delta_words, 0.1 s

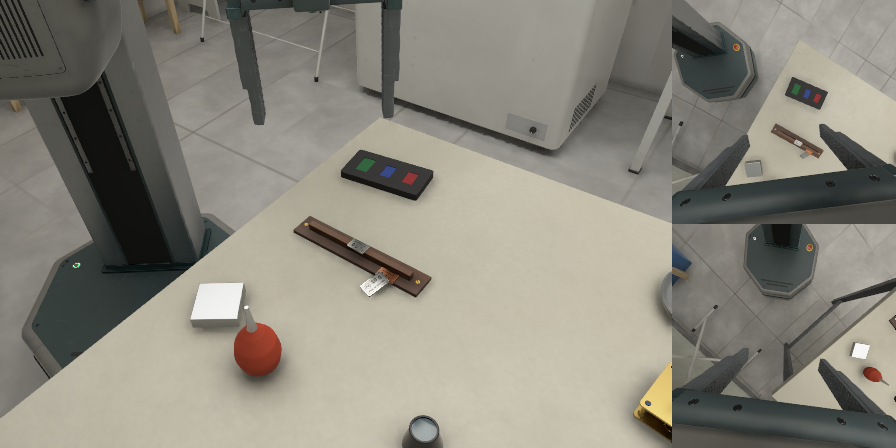R -412 280 379, 0 100 0, 100 0 1, 128. L -33 322 532, 0 100 0, 100 0 1, 128. Camera 474, -4 68 73, 100 6 0

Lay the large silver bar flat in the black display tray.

R right 0 L right 0 close 17
